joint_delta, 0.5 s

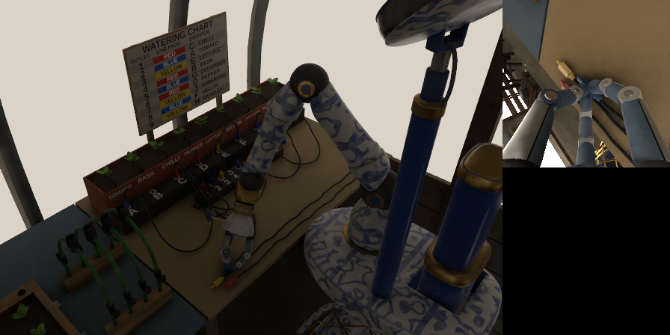R joints -14 34 17 129 71 32 50, 320 319 22, -19 61 -77, -6 -79 -61, 4, tips 0 -4 145, 11 6 145, -11 6 146. Torso joints 489. Base. Camera -322 887 1037, 55 -57 -62, -73 -68 -1

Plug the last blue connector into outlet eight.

R488444486502453533574496t500506497i489495495m511494495 B500500500
